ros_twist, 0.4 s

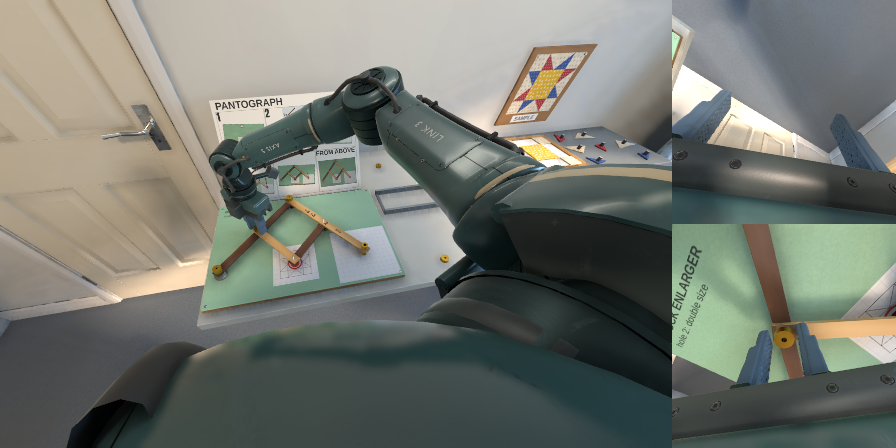R 547 -101 53, 0 0 -100, -91 -42 0, 28. L 415 379 330, 0 0 -100, 0 100 0, 110. Base. Head -35 49. Camera 94 -45 527, 54 -37 -75, -57 -82 0

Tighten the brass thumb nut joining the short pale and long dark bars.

right_twist: {linear: {x: 0.000, y: 0.000, z: 0.000}, angular: {x: 0.00, y: 0.00, z: 2.18}}
right_gripper: {position: 0.028}
left_twist: {linear: {x: 0.000, y: 0.000, z: 0.000}, angular: {x: 0.00, y: 0.00, z: 0.00}}
left_gripper: {position: 0.110}
cmd_vel: {linear: {x: 0.000, y: 0.000}, angular: {z: 0.000}}
head: {pan: 0.00, tilt: 0.00}
